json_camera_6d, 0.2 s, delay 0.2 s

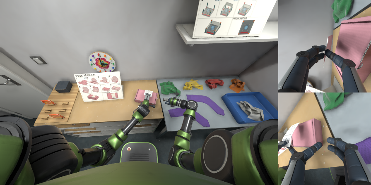R 246 82 863, -32 5 94, 85 46 26, 13, tips 0 -16 146, 12 15 147, -12 15 147. L 83 27 873, 26 -69 67, -5 69 73, 0, tips 0 8 144, 12 -5 146, -12 -5 146. Base. Camera 1686, 0 -55 -83
{"right": {"position": [0.246, 0.082, 0.863], "rotation": [0.418, -0.887, 0.194, 0.849, 0.458, 0.264], "gripper": 0.013, "thumb": [0.000, -0.016, 0.146], "index": [0.012, 0.015, 0.147], "middle": [-0.012, 0.015, 0.147]}, "left": {"position": [0.083, 0.027, 0.873], "rotation": [0.965, 0.220, -0.143, -0.049, 0.685, 0.727], "gripper": 0.000, "thumb": [0.000, 0.008, 0.144], "index": [0.012, -0.005, 0.146], "middle": [-0.012, -0.005, 0.146]}, "base": [0.000, 0.000, 0.000]}

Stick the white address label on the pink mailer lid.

{"right": {"position": [0.227, 0.064, 0.878], "rotation": [0.479, -0.814, 0.328, 0.833, 0.539, 0.123], "gripper": 0.013, "thumb": [0.000, -0.016, 0.146], "index": [0.012, 0.015, 0.147], "middle": [-0.012, 0.015, 0.147]}, "left": {"position": [0.082, 0.032, 0.887], "rotation": [0.955, 0.250, -0.162, -0.056, 0.684, 0.727], "gripper": 0.000, "thumb": [0.000, 0.001, 0.142], "index": [0.012, 0.003, 0.143], "middle": [-0.012, 0.002, 0.142]}, "base": [0.000, 0.000, 0.000]}
